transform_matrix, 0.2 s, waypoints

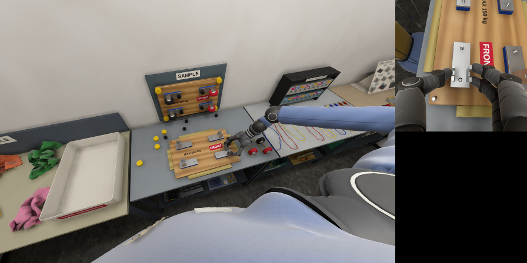R 524 -332 68, -1 55 -84, 100 5 2, 37, tips 0 -30 176, 15 29 178, -15 29 178. Camera 128 -26 865, 60 -13 -79, -22 -98 0
matrix: -0.051 0.999 -0.007 0.524 0.834 0.046 0.550 -0.332 0.549 0.023 -0.835 0.068; gripper: 0.037; thumb: 0.000 -0.030 0.176; index: 0.015 0.029 0.178; middle: -0.015 0.029 0.178

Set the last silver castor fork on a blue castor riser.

matrix: -0.054 0.998 -0.018 0.524 0.837 0.055 0.545 -0.332 0.545 0.015 -0.838 0.096; gripper: 0.052; thumb: 0.000 -0.038 0.176; index: 0.015 0.036 0.178; middle: -0.015 0.036 0.178
